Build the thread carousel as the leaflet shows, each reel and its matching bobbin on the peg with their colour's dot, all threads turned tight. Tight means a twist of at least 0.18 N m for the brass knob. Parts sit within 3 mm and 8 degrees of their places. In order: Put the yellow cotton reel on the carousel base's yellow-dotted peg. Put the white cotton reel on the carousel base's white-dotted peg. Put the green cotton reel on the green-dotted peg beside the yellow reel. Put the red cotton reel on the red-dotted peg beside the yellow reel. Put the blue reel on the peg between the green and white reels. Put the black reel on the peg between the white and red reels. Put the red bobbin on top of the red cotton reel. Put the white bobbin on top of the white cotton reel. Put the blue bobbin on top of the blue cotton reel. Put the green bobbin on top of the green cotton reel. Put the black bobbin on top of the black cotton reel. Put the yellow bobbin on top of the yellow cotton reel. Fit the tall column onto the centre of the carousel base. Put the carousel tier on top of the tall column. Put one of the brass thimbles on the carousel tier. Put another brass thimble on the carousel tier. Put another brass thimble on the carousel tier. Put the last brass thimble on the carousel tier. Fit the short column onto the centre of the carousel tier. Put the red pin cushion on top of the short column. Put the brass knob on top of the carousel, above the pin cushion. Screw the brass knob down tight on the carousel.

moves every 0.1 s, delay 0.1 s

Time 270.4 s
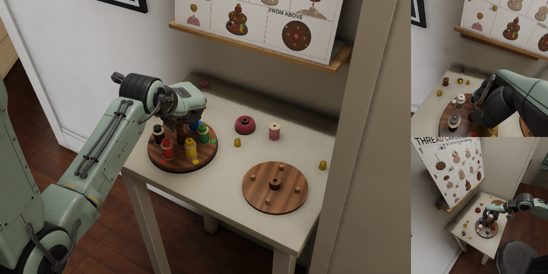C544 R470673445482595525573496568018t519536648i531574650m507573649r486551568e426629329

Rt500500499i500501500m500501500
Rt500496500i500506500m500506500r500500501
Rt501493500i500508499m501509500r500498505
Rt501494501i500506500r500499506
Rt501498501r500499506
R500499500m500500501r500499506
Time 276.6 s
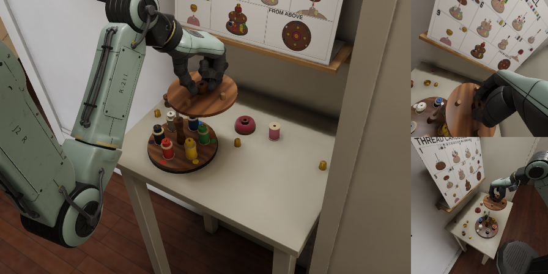C544 R485637434501600501583499556017t520539648i531574650m508575650r486552568e435630348

R464486523
R471496519
R480505514
R489510507
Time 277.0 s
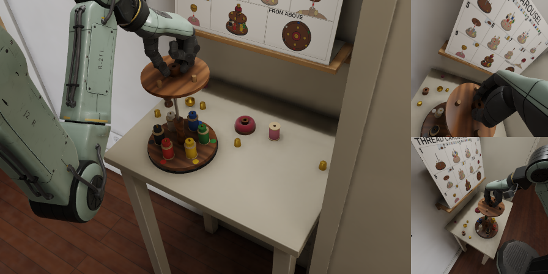C544 R471633444501600500584499554017t520539648i531574650m508575650r486552568e435629357

R496511502
R499509500500500500500
R500506500
hold
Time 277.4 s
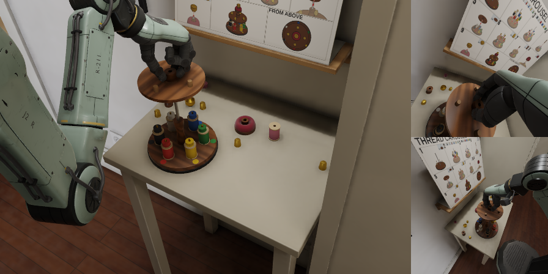C544 R469637445500600500584500554017t520539648i531574650m508575650r486552568e434629355

hold
hold
R500503500501500499500
R500506500501499498500
R500506500
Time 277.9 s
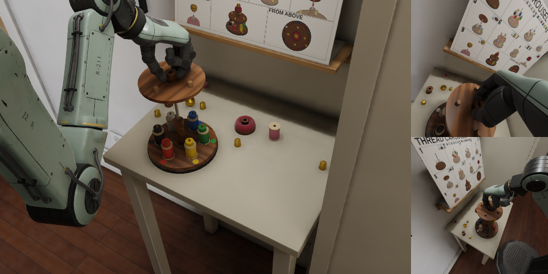C544 R469638445501600501584499554017t520539648i531574650m508575650r486552568e434629354

R500505500
R500505500
R500504500
hold
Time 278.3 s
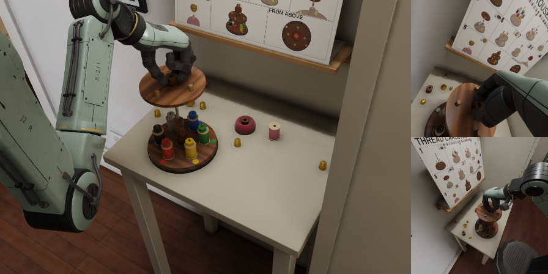C544 R469641445502600501584498555017t520539648i531574650m508575650r486552568e434630352

hold
hold
R500504500
R500508499
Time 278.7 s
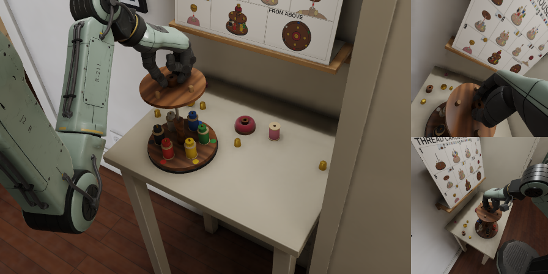C544 R469641445502600501584498555017t520539648i531574650m508575650r486552568e434630352

R500508499m499490495
R500506500
R500503500
hold
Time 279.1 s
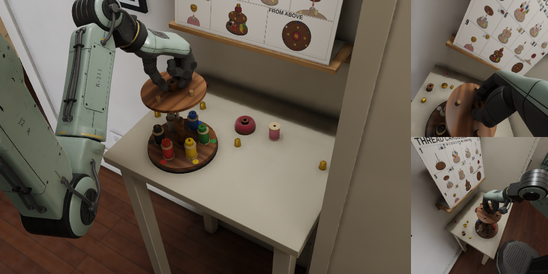C544 R469645445502600501584498555017t520539648i531574650m507575649r486552568e433630350

hold
R500505500
R500511499
R500515499
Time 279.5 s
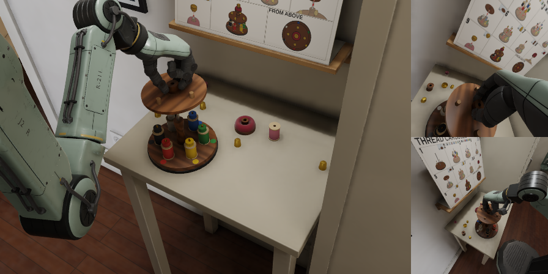C544 R469647445502600501584498555017t520539648i531574650m507575649r486552568e433630349

R500516500
R500517500
R500517500
R500517500
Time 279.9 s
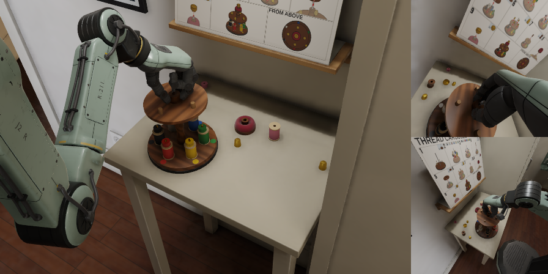C544 R470654445502600501584498555017t520539648i531574650m507575649r486552568e433630346

R500517500
R500517500
R500517500
R500515499
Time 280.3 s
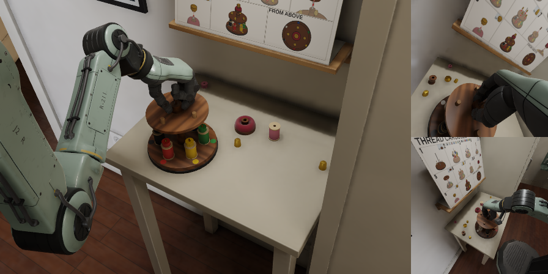C544 R470662445502600501584498555017t520539648i531574650m507575649r486552568e432630343

R500511499t501518494i499490496m500491496
R500507500
R500504500
hold
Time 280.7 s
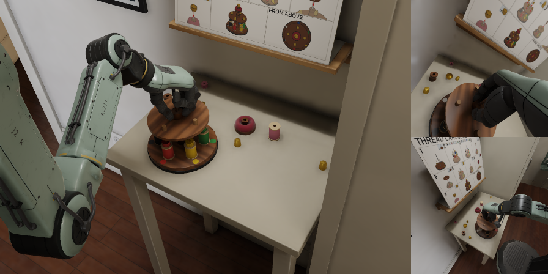C544 R470667445502600501584498555016t519538648i531573649m507575649r486552568e432630342

R500500500
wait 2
Rt500509498i499495499m500495499
R500499500t500500501i500499500m500499500
Rt500499500i500501500m500501500
hold
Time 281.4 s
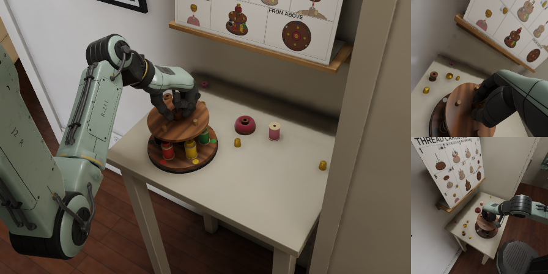C544 R470667445502600501584498555018t519537649i532574650m507575650r486552568e432630341

Rt500500499i500501499m500501499
Rt500500499i500501500m500501500
Rt500496500i500506500m500505500r500500501
Rt500493500i499508500m500507500r500498505
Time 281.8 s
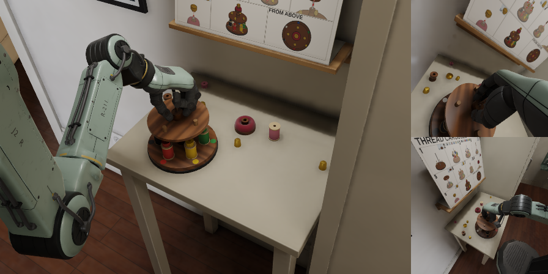C544 R470667445502600501584498555021t519536648i532575649m507577649r486552568e432630342

Rt500494500m501506500r500499506
Rt500497500i499503500m501502500r500499506
R500498500m501499500r500499506
R500491500r500498505
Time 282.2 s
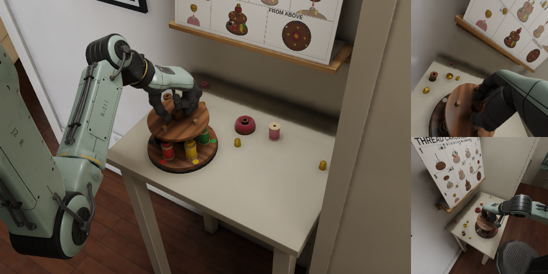C544 R470667445502600501584498555034t519530648i531583649m508584650r487551574e432630342

R500482500t501502500r500498504
R499476502t501503500i500497500m500497500
R498474505
R496480513t500499500i500501500m499500500
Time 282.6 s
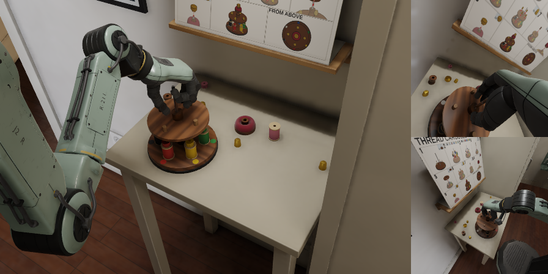C544 R469660445502600501584497555032t519531648i531582649m508582649r487548579e432630344

R493486523500501500500t500505499i500499500m500498499r500500499
R488488532500506500500t500499500i500500501m500499500r500500501
R483486536499511501500t500502500i500499500m500499500
R480482530499512501500t501508498i499496499m500496499r500500498
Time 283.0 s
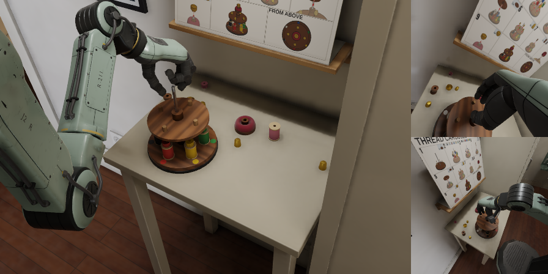C544 R466652455502600502586497551027t520534648i531581650m508579649r487548579e433629356

R480481521500511500500t500499501i500498500m500500501r500500501
R482490514500509500500t500501500i500499500m500499500r500500499
R484503512500508501500t500505499i500496499m500497499r500500498
R487519512500509501500t500498500i500501500m500501500r500500501
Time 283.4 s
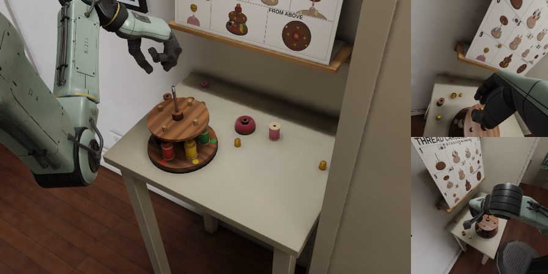C544 R458646465502600500593498536024t520535648i530579650m508578650r487548579e431625372

R489532513500511501500r500500501
R490542514500514501500r500500502
R491546514500514501500t500497501
R493546512500509501500
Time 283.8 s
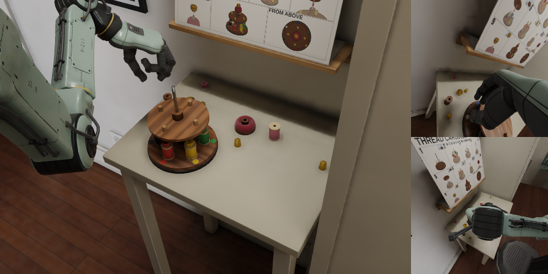C544 R453659471501600500598499519026t520534648i530579650m508579649r487548579e429623378

R494545511501505500500
R495539509501502500500
R497531507
R498521504
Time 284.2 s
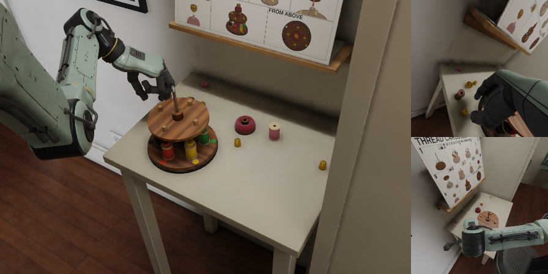C544 R450679476501600500600500508027t520533649i530579650m508579649r487548580e428620384

R499513503
hold
R500501500
hold
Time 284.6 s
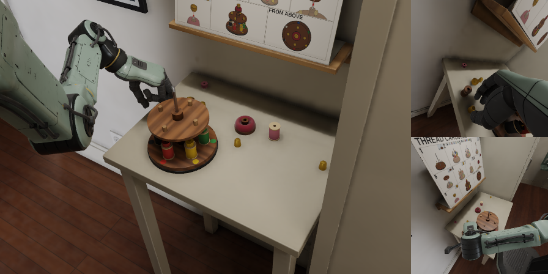C544 R450685478500600500600500509027t520533649i530579650m508579649r487548580e427620386

hold
R501508500
R501516500
R500517500
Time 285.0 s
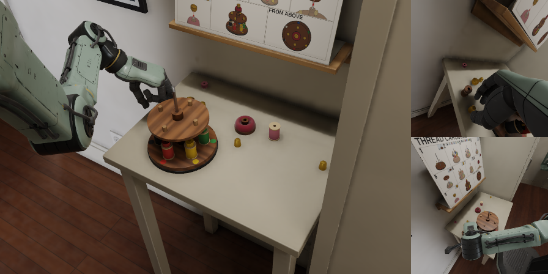C544 R450687478500600500600500509027t520533649i530579650m508579649r487548580e428620386

R500513499t500502500i500499500m500499500
R500509499t500505500i500496500m500496500
R501505500t500505500
R501502500t500505500i500496500m500496500
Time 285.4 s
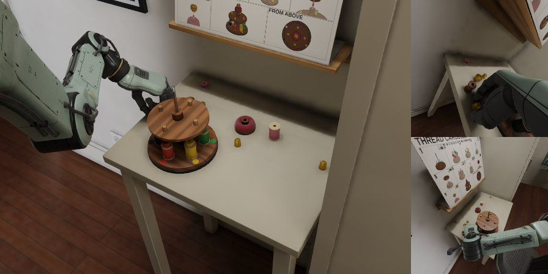C544 R450693478500600500600500509024t520535649i530578650m508578650r487548580e427619387

Rt500504500i500496500m500496500
Rt500504500i500496500m500496500
Rt500504500i500496500m500496500
Rt500504500i500496500m500496500
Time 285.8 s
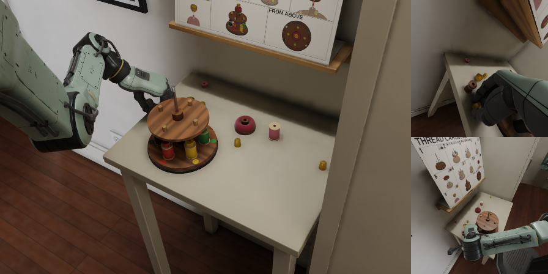C544 R450694478500600500600500509013t520540649i530573650m508572650r487548580e428619387

Rt499499500i500495500m500498500
Rt500503499i500499500
Rt500507498i500499499m500498499r500500498
Rt501512496i499498498m500497498r500500496
